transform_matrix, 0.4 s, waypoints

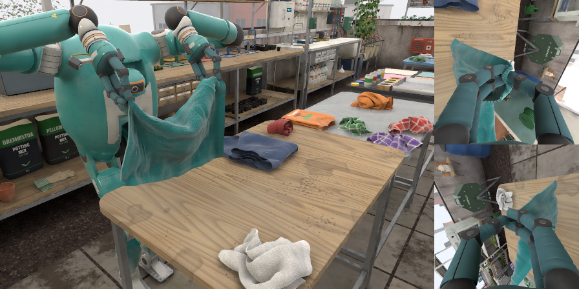R 521 -224 1137, 71 1 -70, -70 4 -71, 0, tips 0 -7 144, 12 8 146, -12 4 146. L 523 70 1134, 71 2 -71, 70 6 71, 0, tips 0 8 143, 12 -10 145, -12 -8 145. Base. Camera 1176 -579 1317, -65 65 -39, 71 71 -1
right matrix: -0.022 -0.701 0.713 0.521 -0.999 0.039 0.008 -0.224 -0.034 -0.712 -0.701 1.137; gripper: 0.000; thumb: 0.000 -0.007 0.144; index: 0.012 0.008 0.146; middle: -0.012 0.004 0.146
left matrix: -0.057 0.704 0.708 0.523 0.998 0.059 0.021 0.070 -0.027 0.708 -0.706 1.134; gripper: 0.000; thumb: 0.000 0.008 0.143; index: 0.012 -0.010 0.145; middle: -0.012 -0.008 0.145
base: 0.000 0.000 0.000

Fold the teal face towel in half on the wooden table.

right matrix: -0.021 -0.702 0.712 0.522 -0.999 0.039 0.008 -0.224 -0.033 -0.711 -0.702 1.136; thumb: 0.000 -0.006 0.144; index: 0.012 0.006 0.146
left matrix: -0.057 0.705 0.707 0.524 0.998 0.060 0.021 0.071 -0.028 0.707 -0.707 1.133; thumb: 0.000 -0.010 0.133; index: 0.012 0.007 0.137; middle: -0.012 0.007 0.138
base: -0.055 -0.022 0.002
